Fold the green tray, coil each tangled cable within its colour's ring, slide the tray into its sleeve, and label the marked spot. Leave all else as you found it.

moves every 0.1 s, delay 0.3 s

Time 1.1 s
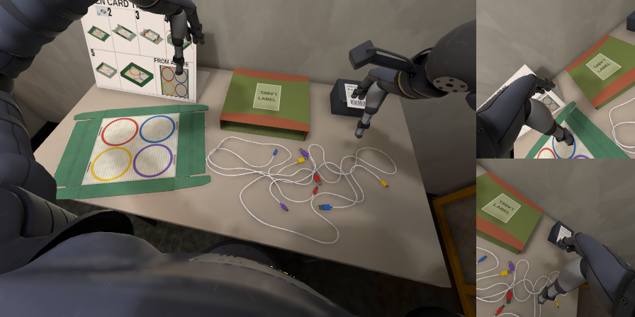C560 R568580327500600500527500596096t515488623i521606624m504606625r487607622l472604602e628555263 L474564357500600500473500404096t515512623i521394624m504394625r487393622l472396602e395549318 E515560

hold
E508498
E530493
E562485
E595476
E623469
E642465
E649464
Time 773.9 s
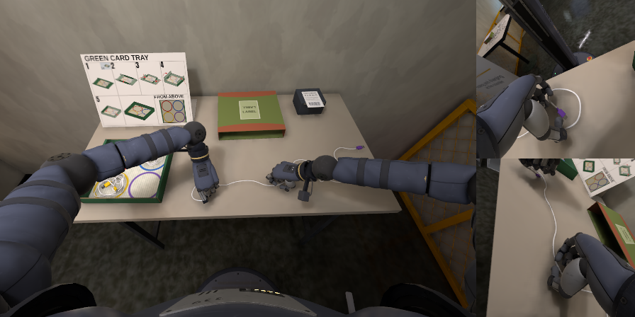C554 R538665337499600500416499554002t518534606i518559607m506543574r490540566l479539559e616576287 L470660330498600504472495596029t516484607i516422607m506456574r491459566l479461560e412588304 E500554

R500502500500498500500 L501505506500524500500
R500502500500498500500 L501510506500524500500
R500502500500498500500 L500513504500515500500
R500502501500498500500 L499513502500504500500
R500502501500498499500i498505503 L499509500500487500500
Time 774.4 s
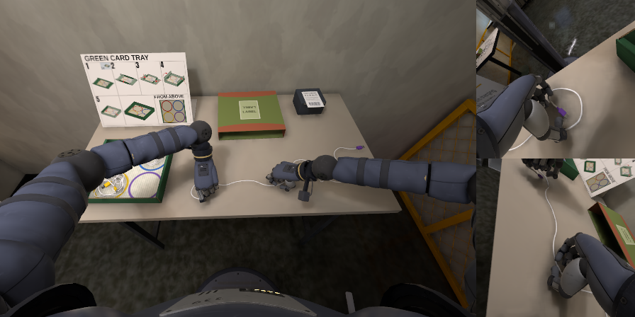C554 R538665337499600500415499552003t518534606i518560608m506543574r490540566l479539559e616576288 L470662332500600505499495600029t516484607i516422607m506456574r491459566l479461560e420588307 E500554

R499502501500498499500 L500504500500471500500e486503493
L500503500500457500500e474504487
L500503501500449500500i499498502
R500502500 L500503500500447499500
L500503500501447499500i499497503
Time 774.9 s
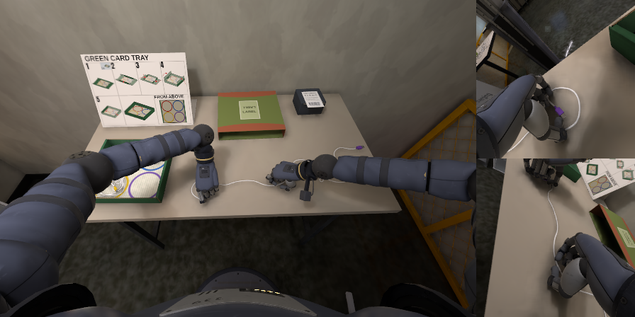C554 R539665337500600500413500550003t518534606i518560608m506543574r490540566l479539559e616575289 L470666333499600504481495598029t516484607i517424606m506456574r491459566l479461560e416590305 E500554

L500503500501450500500i499496503e464503473
Ri499504503 L500503500500453500500
L500503500500457500500i498495504
L499503500500460500500
L499503501501464500500i498494504
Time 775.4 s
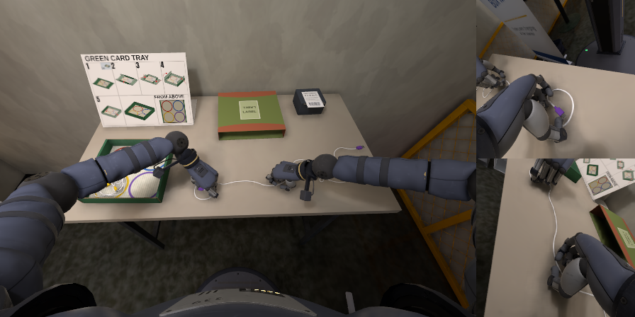C554 R539665337500600500413500550003t518534606i518561608m506543574r490540566l479539559e616575289 L470666333496600502411495544028t516484607i517424606m506456574r491459566l479461560e398592292 E500554

L499504501501468500500
Ri499503503 L499504500500471500500i498494503
L499504501500472500500
L498504501500473500500i498494503
L498504500500474501500
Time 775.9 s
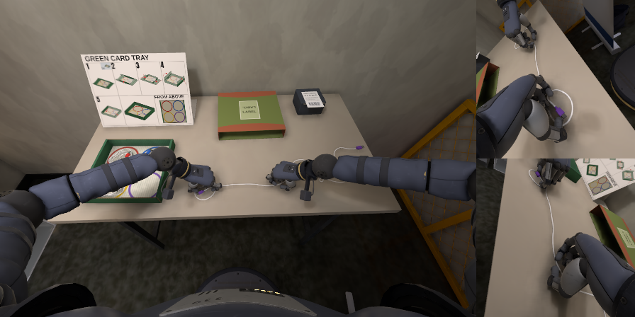C554 R539665337500600500413500550003t518534606i518561608m506543574r490540566l479539559e616575289 L470665333496600500401496486029t516484607i516424607m506456574r491459566l479461560e390593284 E500554

Ri499503502 L498504500499473501500
L498505500499471501500i498495502
L498505500499468501500
L497505500500465501500e510523483
L497505500500461501500
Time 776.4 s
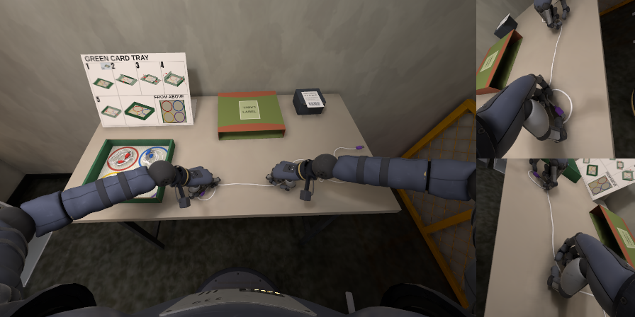C554 R538665337500600500413500550003t518534606i518560609m506543574r490540566l479539559e616575289 L470665332497600498421497438030t516484607i516422608m506456574r491459566l479461560e388598275 E500554

Ri499502501 L496505501499457501500
L495505500498451501500t501501500
L494505500499447501500i498499501
Ri500498500 L493506500499449502500e543528492
Ri500495499 L491505500498456502500i496501501e538520497
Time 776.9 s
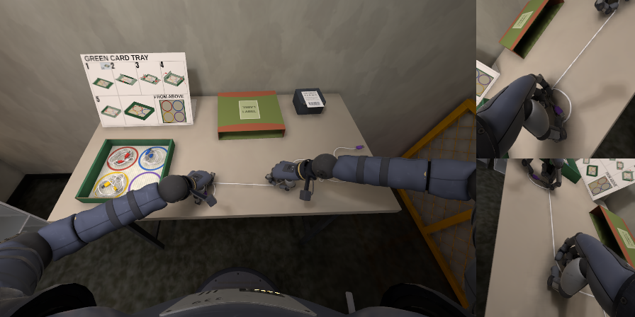C554 R538664337499600500413499550004t518534606i518563609m506543574r490540566l479539559e616575289 L471665331501600497476497403030t516483607i517419608m506456574r491459566l479461560e398613266 E500554

Ri501494499 L492498498498472502500
Ri501493498 L494490497498490501500i495498501
Ri501493499 L497486500499514500500
Ri501495499 L499486502500536500500i499501499
L499491502500548501500i500502498e453469508
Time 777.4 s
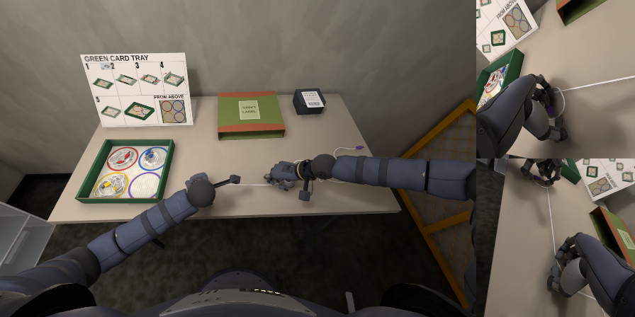C554 R537665337499600500413499549005t518534606i517565609m506543574r490540566l479539559e615575289 L471664330502600497541497409029t516484607i516422608m506456574r491459566l479461560e412622264 E500554

Ri500497500 L499496501500552500500e454463511
L500499501499552499500i500501499
Ri500499500 L501499501499551499500
L501499501500546499500
L501499501500542499500
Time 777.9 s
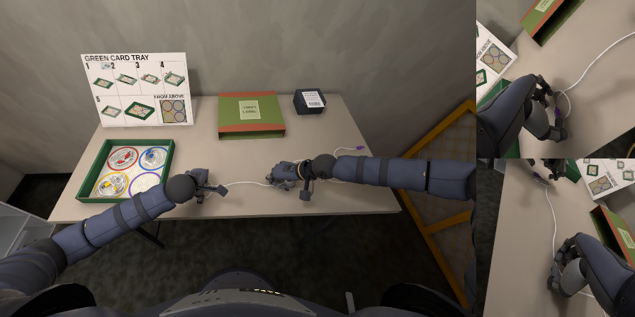C554 R538665337500600500413500550002t518534606i519558607m506543574r490540566l479539559e616575289 L470659331498600496481496402030t516484607i516422608m506456574r491459566l479461560e396610267 E500554

Ri499500501 L501499501500538499500
Ri499501501 L500499501500535499500
L500500501499534499500
Ri499502501 L501500501499535500500
L502500500500539500500
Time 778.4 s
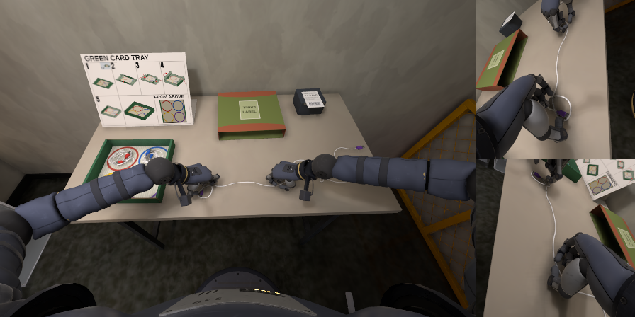C554 R538665337500600500413500550002t518534606i518558607m506543574r490540566l479539559e616575288 L470659331495600498415495448030t516484607i516422607m506456574r491459566l479461560e387595277 E500554

Ri499502501 L502500500500542500500
L501500500500547500500
L501500500500551500500
Ri499502502 L501500500499553500500
Ri499503502 L501501500499553500500
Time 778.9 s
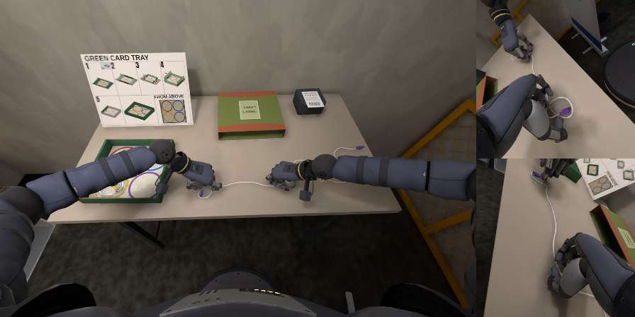C554 R538665337500600500413500550002t518534606i518559607m506543574r490540566l479539559e616575288 L471659331495600501401495513030t516484607i516422607m506456574r491459566l479461560e392591287 E500554

L501502500500549500500
L501503499500541501500e528494519
L500502500500525501500
Ri499503502
hold
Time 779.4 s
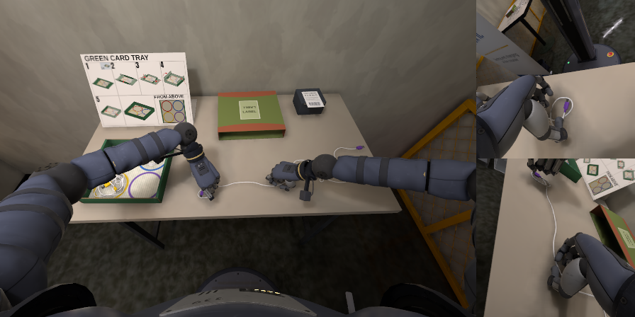C554 R538665337500600500413500550002t518534606i518559607m506543574r490540566l479539559e616575288 L471660331498600504451496587030t516484607i516422607m506456574r491459566l479461560e409590301 E500554

L500501500500500500500
hold
L501501500500501500500t500497500i501503500
Ri499504503 L505503503500512500500t501489499i501512500
L509507506500524500500t500498500i500502500m500500499r500500499
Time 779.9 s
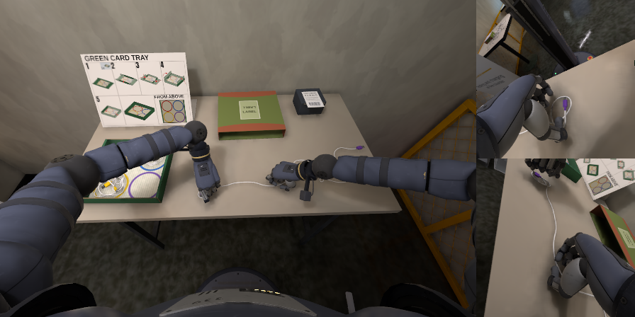C554 R539665337500600500413500550002t518534606i518559607m506543574r490540566l479539559e616575288 L471660331499600504472495596030t516484607i516422607m506456574r491459566l479461560e414589304 E500554

L509512506500521500500t500499500i500501500m499500500r500501500
L504516503t500499500i501504500m499500500
L500513501500502500500t500498500i500505500m500500501
Lt500496500i500502500m501500500
Lt501495500i500499501
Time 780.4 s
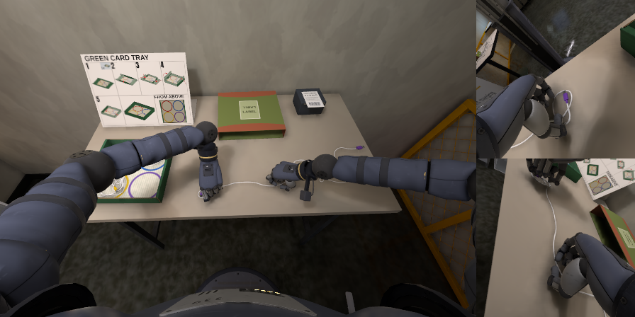C554 R538665337500600500413500550003t518534606i518560608m506543574r490540566l479539559e616575288 L474664333500600504497496600022t516479607i516427608m506456574r491460566l479461560e423590307 E500554

hold
Ri499504502
Lt500501499i500501500
Lt500499499i500503500m500500498r500500498l500500498
L498504501501490500500t500500499i500502500l500500499
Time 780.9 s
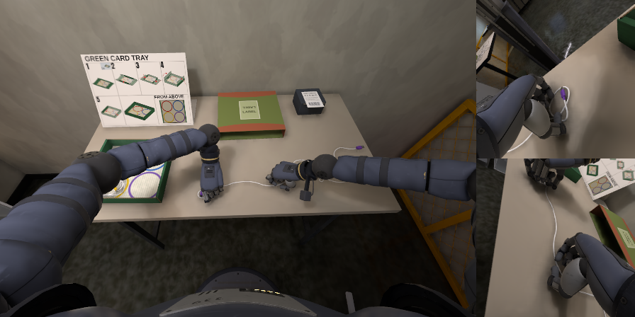C554 R538665337500600500413500550003t518534606i518560608m506543574r490540566l479539559e616575289 L474665333500600504498496600017t517475607i517428607m506456574r491460566l479461560e424591307 E500554

L498504501501474500500t500504500i500498501m500500499r499499499
L498504501501459500500t499508501i499495502m500500501r499500501l500500501e472505486
L498503501500449500500t499509501i499493502m500500502e463505480
L498503501500445500500t500508501i498491503r500500501
L497504500500446500500t502506501i498491503
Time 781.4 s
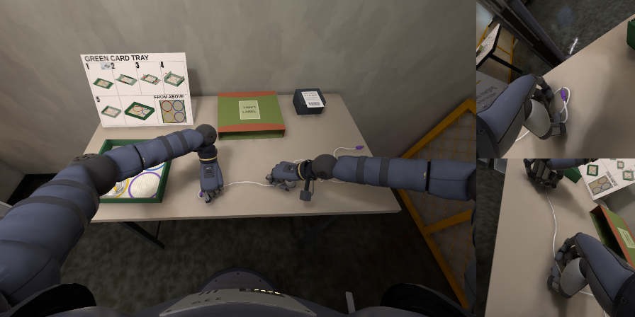C554 R538665337500600500413500550003t518534606i518560608m506543574r490540566l479539559e616575289 L474665333499600504481496598017t517475606i517429605m507456573r490460564l479461558e420592306 E500554

Ri499503503 L496504500501449500500i498492503
L498503501501452499500t501502500i497492504e466501472
L498503501501456499500t500500499i497492504
L498504501500460500500t500499500i497493504
L498504502500464500500i497493504
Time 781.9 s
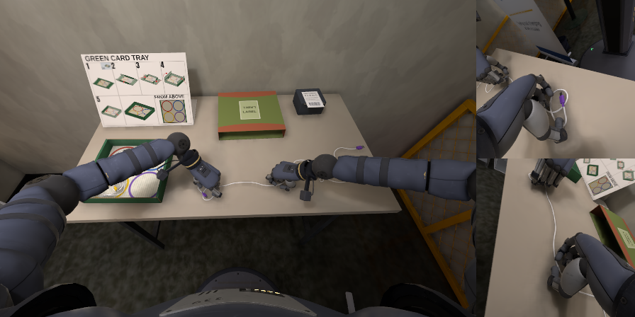C554 R539665337500600500413500550003t518534606i518560608m506543574r490540566l479539559e616575289 L473665333495600502407495537030t516485607i517424605m507456574r490460566l478461559e398594291 E500554

Ri499502502 L498504503500467501500
L497505502500469501500
Ri499502501 L496505502500470501500
L495505502500470501500
L496505502500470501500t500500499
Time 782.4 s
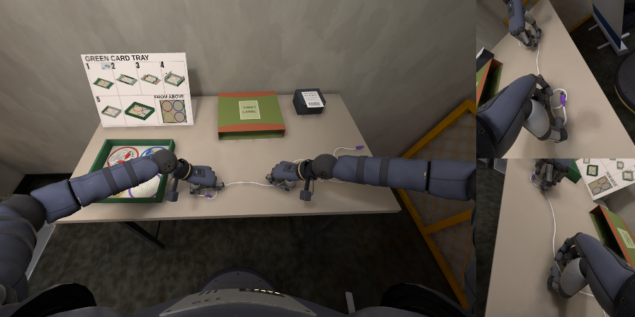C554 R538665337500600501413500550003t518534606i518561609m506543574r490540566l479539559e616575289 L472665332496600499404496473030t516484607i516422607m507456574r490460566l478461559e389595282 E500554

Ri499501501 L495506502499468501500i498496503
L495506502499465501500t499500499
L494506501499461502500i497497503
L493506501499456502500i498498503
L492506500498450501500t500501500
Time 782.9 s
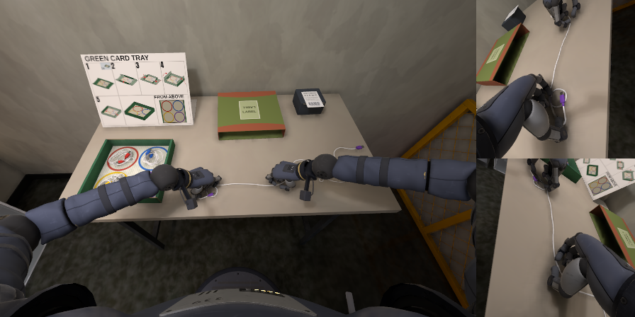C554 R538665337500600500413500550003t518534606i518561608m506543574r490540566l479539559e616575289 L472665332498600498427497432030t516484607i516420607m507456574r490460566l478461559e389600274 E500554

L492506500498445501500e539534485
Ri499500501 L492506499498447502500i498499502e543530490
L492506499498452502500e543525493
L493502498498467501500i497498502e530515497
L496494498499486501500
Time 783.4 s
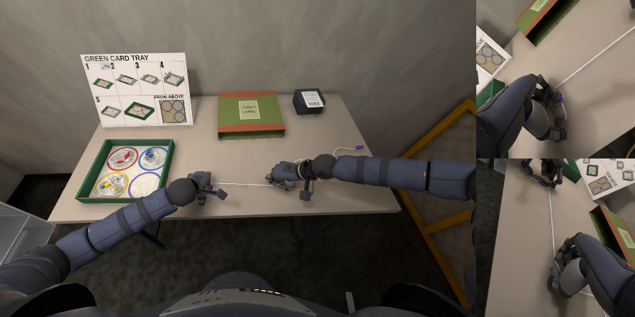C554 R538665337500600500413500550003t518534606i518561608m506543574r490540566l479539559e616575289 L471665331502600497497497400030t515484607i516421608m507456574r490460566l478461559e402616264 E500554

L496489500499511501500
Ri499501501 L497486502499534500500i498499499
L497490502500547500500i500502498
L499495501500552500500i501502497e452464510
L500497501500552500500e458462515
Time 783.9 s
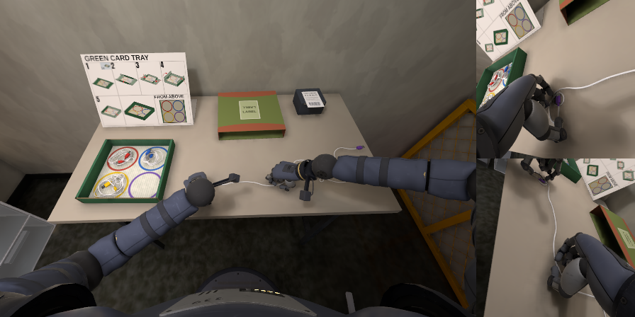C554 R538665337500600500413500550002t518534606i518559608m506543574r490540566l479539559e616575288 L470662330501600496535496406030t515484607i515420610m507456574r490460566l478461559e412622262 E500554

L500498501499550499500i500501499
L500499501499546499500
L500499501500541499500
L501499501500538499500
L501499501500535499500
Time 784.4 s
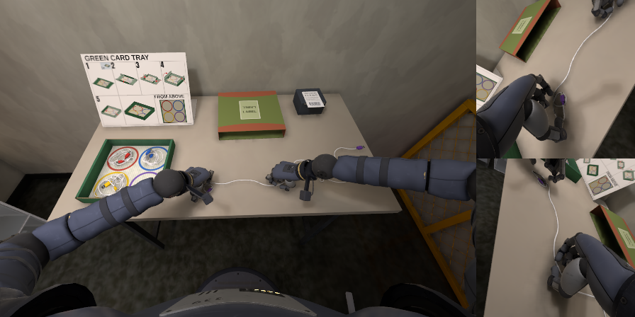C554 R538665337500600500413500550002t518534606i518559607m506543574r490540566l479539559e616575288 L470660331496600496448495415029t515484607i516422607m507456574r490460566l478461559e391605269 E500554

L501499501499534499500
Ri499502502 L500500501499535499500
L501500501500538500500
L501500500500541500500
L502500500500546500500
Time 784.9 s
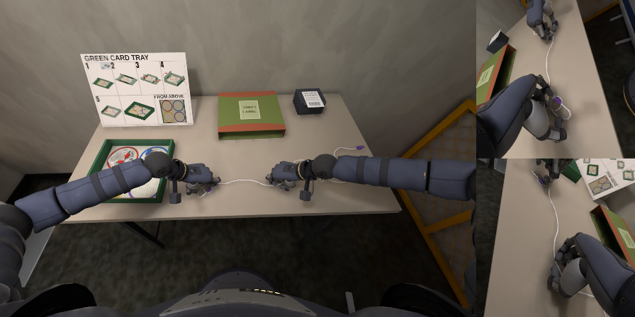C554 R538665337500600500413500550002t518534606i518560608m506543574r490540566l479539559e616575289 L470659331495600499404495474029t515484607i516422607m507456574r490460566l478461559e388593281 E500554

L501500500500550500500
L501500500500552500500
L501501500499553500500
L501502500499549500500
L501502500500543501500e530493522
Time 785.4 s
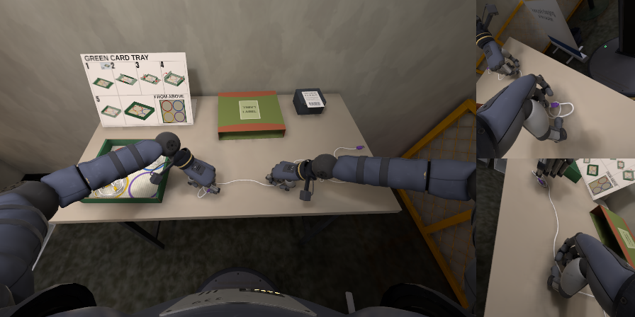C554 R538665337500600500413500550002t518534606i518560608m506543574r490540566l479539559e616575288 L470659331496600503415495553029t515484607i516422607m507456574r490460566l478461559e401592294 E500554

L500502500500529501500
L500501500500513500500
hold
hold
hold
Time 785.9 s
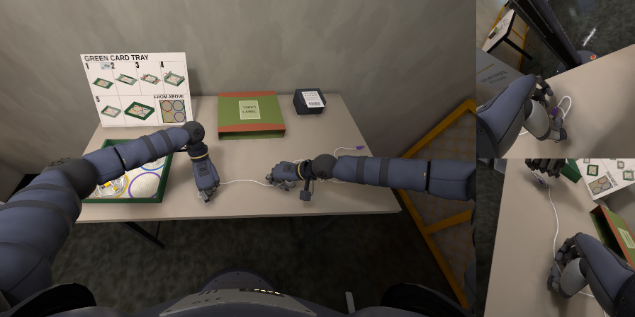C554 R538665337500600500413500550002t518534606i518560608m506543574r490540566l479539559e616575288 L470660331499600504471496596029t515484607i516422607m507456574r490460566l478461559e413590303 E500554

R501501501499502500500
R501500501499504500500
R501499502500506499500
R501498503500506499500
R501498502500504500500i499502501
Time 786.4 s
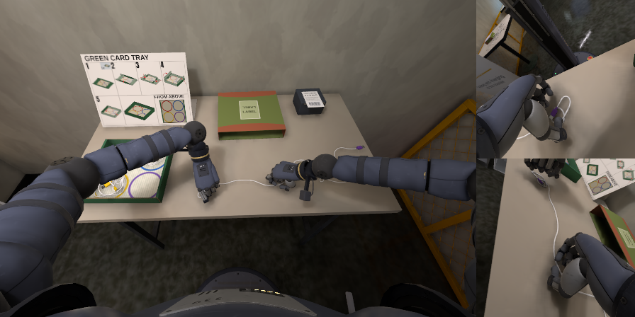C554 R538665337500600500414500551002t518534606i518560608m506543574r490540566l479539559e616575288 L471660331499600504472496596029t515484607i516422607m507456574r490460566l478461559e413590303 E500554

hold
Ri500499499
hold
hold
R499503501501501500500i500499499
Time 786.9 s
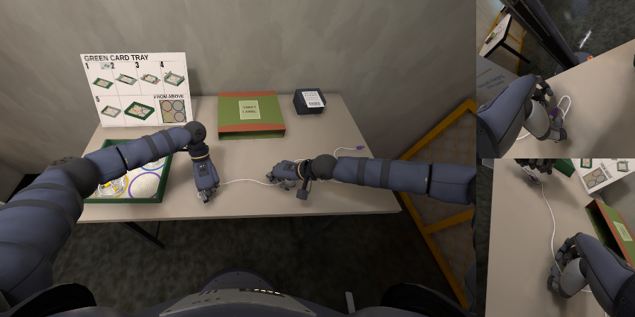C554 R539664337500600499418500557003t518534606i518561609m506543574r490540566l479539559e617576287 L471660331499600504472496596029t515484607i516422607m507456574r490460566l478461559e413590303 E500554

R499505501
R499504501
hold
hold
Ri500501502 L501500502500513501500
L502500503500528501500
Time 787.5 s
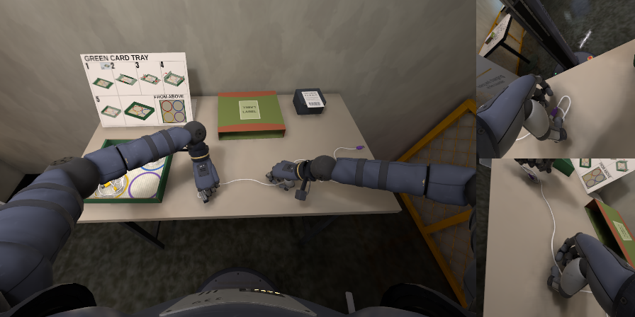C554 R538665338500600500418500558002t518534606i518559607m506543574r490540566l479539559e616577287 L471660331499600504472496596029t515484607i516422607m507456574r490460566l478461559e413590303 E500554

L504500505500539500500
Ri499502502 L503501505500544500500
L502504505500544500500e525491513
L502508504500539500500
L501513503500524501500
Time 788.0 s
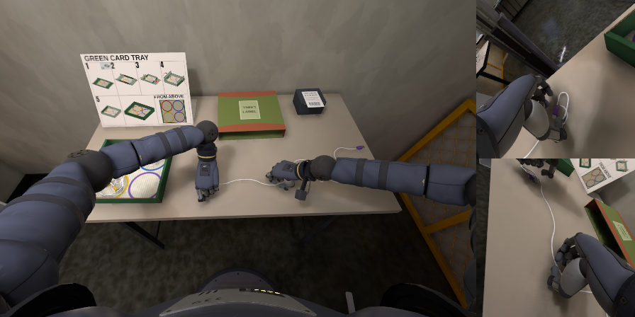C554 R538665338500600500418500558002t518534606i519559607m506543574r490540566l479539559e616577287 L472660332501600505523495597029t515484607i516422607m507456574r490460566l478461559e423588308 E500554

Ri499503502 L501515501500506501500
Ri499503503 L500511500500485500500
L500504500500468499500
L499504499500454499500i500500501
L499504499500446500500t502501500e474510487
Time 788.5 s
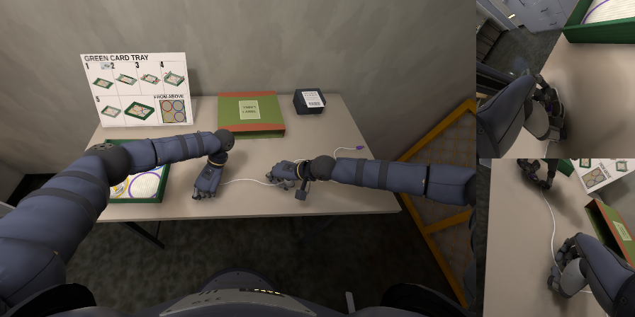C554 R538665338500600500418500558002t518534606i518559607m506543574r490540566l479539559e616577287 L472665334502600504550496587029t515484607i516422607m507456574r490460566l478461559e429588310 E500554

L498504500500442500500i499499502e467509483
L498504500500441500500t505501500e461510478
Ri499503502 L497504500500441500500t506501500e458510474
L496504500500443500500t507502500e458509470
L496504500500446500500t507502501i499498502e460507468
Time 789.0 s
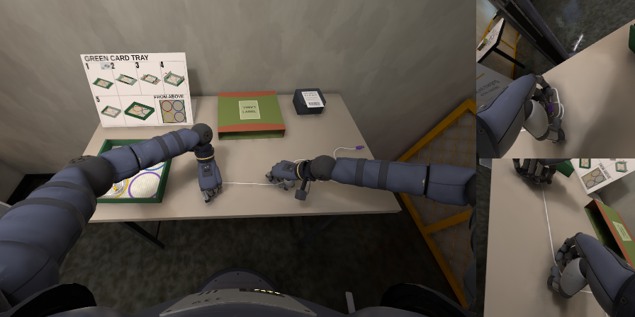C554 R538665338500600501418499558003t518534606i518560608m506543574r490540566l479539559e616578287 L472665334499600504470495595028t512483607i517423607m507456574r490460566l478461559e420592305 E500554

L498504501501449500500t501501500e465505469
L499504502501453500500t497500500i498498503e470503472
L499504502501457500500e475501475
L498504502500461500500
Ri499502502 L497504502500464500500
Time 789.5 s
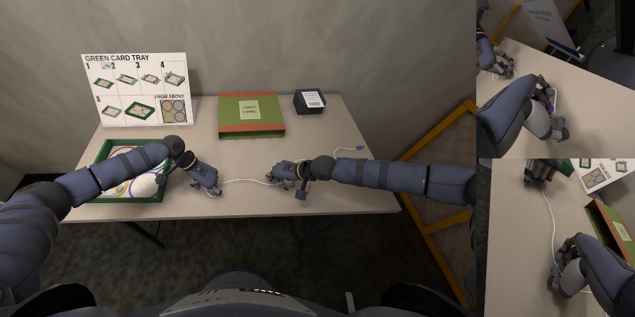C554 R538665339500600501418499558003t518534606i518560608m506543574r490540566l479539559e616577287 L471665333496600501403496524029t518484607i517423607m507456574r490460566l478461559e397595289 E500554

L497504502500467501500
L497505501500469501500
L497505501499470501500i498497502
L496505501499470501500
L496505501499468501500
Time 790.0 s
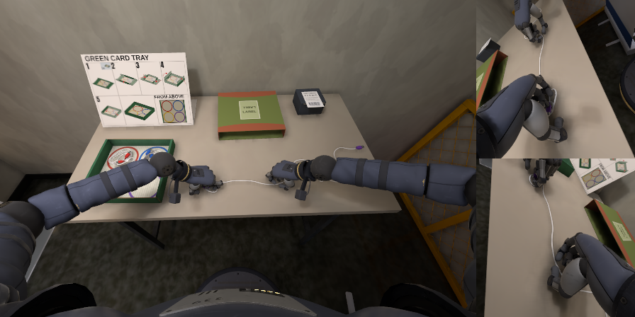C554 R538665338500600501418499558003t518534606i518560608m506543574r490540566l479539559e616578287 L471665332496600499405496468029t516484607i516423608m507456574r490460566l478461559e390596281 E500554

L496505501499466501500
L496505500499463501500
Ri500501501 L496505500499459501500
L496505499499453501500
L496505499499449501500
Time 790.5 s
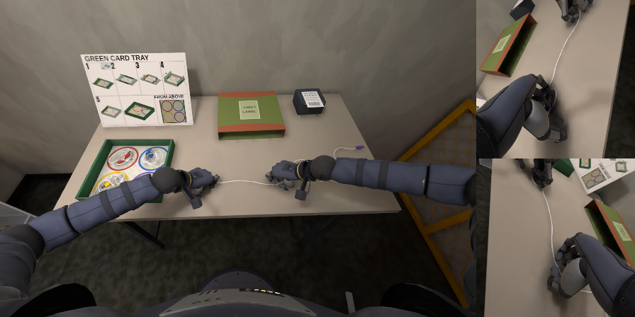C554 R538665338500600501418499558003t518534606i518560608m506543574r490540566l479539559e616577287 L471665332498600497436497423030t516484607i516422608m507456574r490460566l478461559e390603272 E500554

L496505498499450501500e540530487
Ri499501502 L496503497498457501500
L497496497498474501500
L498489498499494501500
L498485501500520501500i499501500
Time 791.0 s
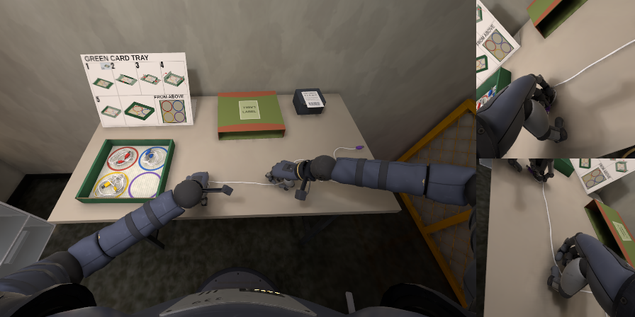C554 R538665338500600500418499558003t518534606i518560608m506543574r490540566l479539559e616578287 L471665331502600497519497402030t516484607i516421608m507456574r490460566l478461559e408621261 E500554

L498487502499541500500i500502498
L499492502499552500500
Ri499502502 L500497502500555500500i500501499
L500499502500552499500
Ri499503502 L500499502499547499500
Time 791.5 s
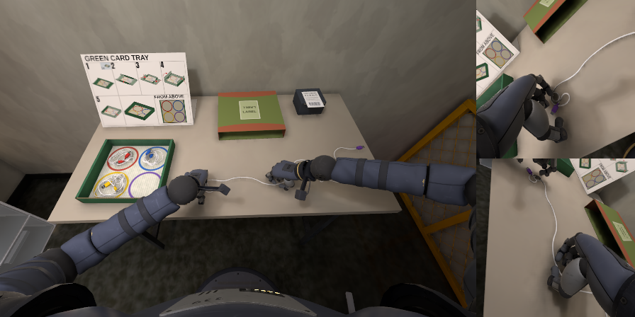C554 R538665338500600500418500558002t518534606i518559608m506543574r490540566l479539559e616577287 L470660330498600496477495403030t516484607i516422608m507456574r490460566l478461559e398613264 E500554

L500499501499543499500
L500499501500540499500
L501499501500538499500
L501499501499538499500
L501500501499540499500
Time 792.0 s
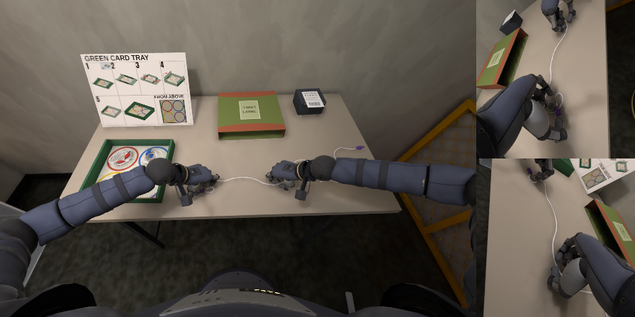C554 R538665338500600500418500558002t518534606i518560608m506543574r490540566l479539559e616577287 L470659331495600499412495453030t516484607i516422608m507456574r490460566l478461559e388598275 E500554

Ri499503502 L501500501500544499500
L502500500500549500500
L502500500500553500500
R501503500500501500500 L501501500500555500500
L501501500500555500500
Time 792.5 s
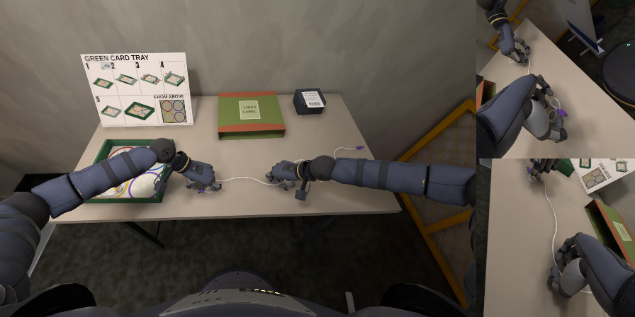C554 R538665338500600500418500558002t518534606i518560608m506543574r490540566l479539559e616577287 L471659331496600501402495519030t516484607i516422608m507456574r490460566l478461559e392594285 E500554

L501502500500550501500e535492529
L500503500500542501500
L500502501500525501500
hold
hold
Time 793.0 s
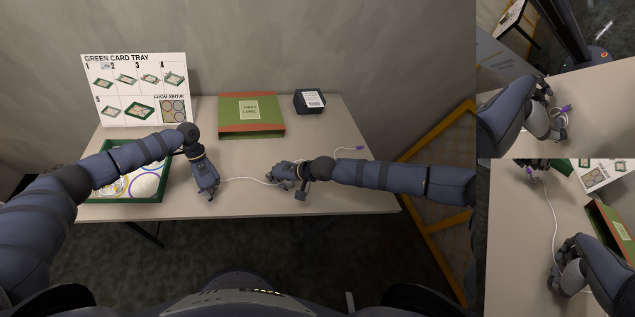C554 R538665338499600501419499558002t518534606i518560607m506543574r490540566l479539559e616578286 L471660331499600505465495593030t516484607i516422608m507456574r490460566l478461559e412591302 E500554

hold
Ri499504503
L501501501t500497500i500504500
L506501507499504500500t501488500i501511500
L511501515498508500500i501511500
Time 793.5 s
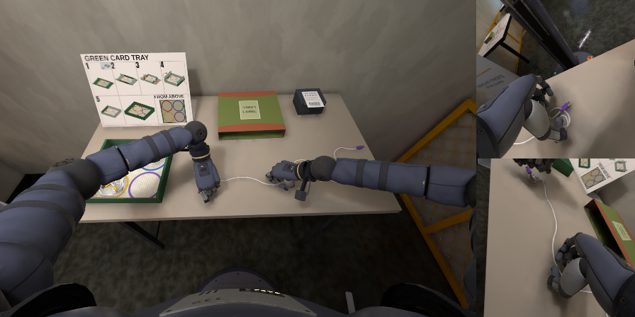C554 R538665338499600501419499558002t518534606i518560607m506543574r490540566l479539559e617578286 L471660331499600505472495596030t516484607i516422608m507456574r490460566l478461559e414591303 E500554

L516501521498510500500t501490499
L518502523498512500500t501495499i501505499
L517502521498511500500i501504500
L513502518499509500500t499507500i500503499m500500499
L507501510499505500500t500503499i501505498m500500497r500500497l501500498
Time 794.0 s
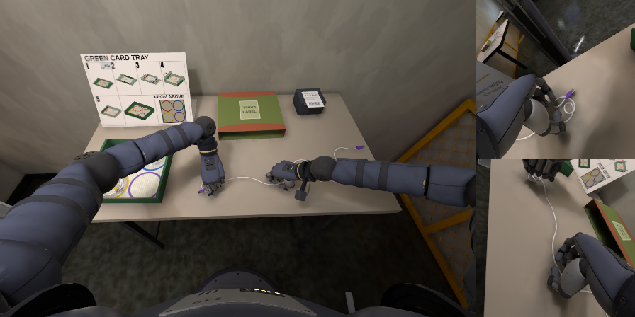C554 R538665338499600501419499558002t518534606i518560608m506543574r490540566l479539559e616578286 L477661339499600502486498599011t517471606i517434608m507456574r490460566l478461559e428590308 E500554

L502500504t500499500i499500500m499500500r500500501l501500500
Lt500497500i500501500m499500500r500499500
Li499498501m500500502r500500502l500500501
L500502500501501500500t500499500i500501500m500500501
L499507500500505500500t501498500i500499500
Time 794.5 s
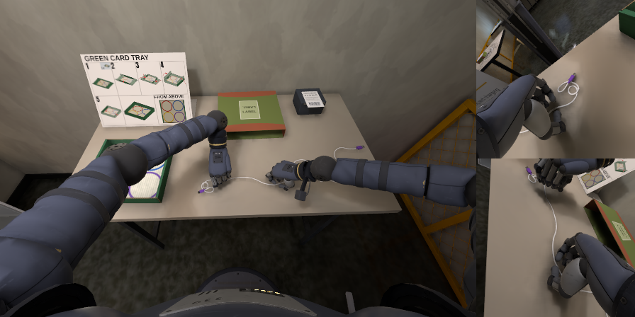C554 R538665338499600501419499558002t518534606i518560608m506543574r490540566l479539559e616578286 L481661343500600500494500600010t517472606i518438607m506456573r490460565l479461559e438588311 E500554

L498512499500508500500
L498512499500509500500t500499500i500499500
L498510499500508500500
L499506500500505500500
hold
